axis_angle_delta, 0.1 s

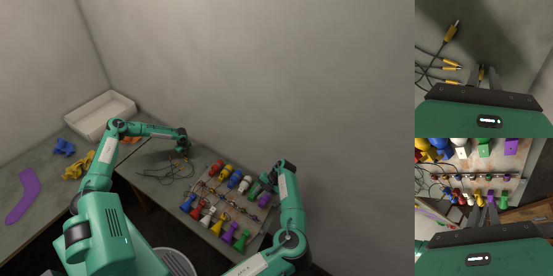R 660 -169 195, -48 21 -85, 14 -94 -32, 22. L 655 389 11, 1 -1 -100, 100 4 0, 24. Base. Camera 154 -285 1145, 48 44 -76, 69 -73 1

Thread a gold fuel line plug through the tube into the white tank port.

right position: 0.0 0.0 0.0
left position: 0.1 0.8 -0.9; rotation: -0.11 -0.76 -0.64 0.1
base: 0.0 0.0 0.0
